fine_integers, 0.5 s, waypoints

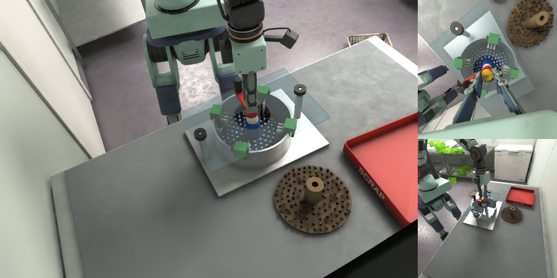R 502 146 1017, 0 0 -100, 100 -1 0, 27. Base. Camera 1020 76 1578, -60 -5 -80, 11 98 -14
50205,14614,101709,-22334,-22088,-34,2693,0,0,0

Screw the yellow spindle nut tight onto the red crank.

50205,14614,101709,-22974,-21424,-36,1906,-2,-6,1
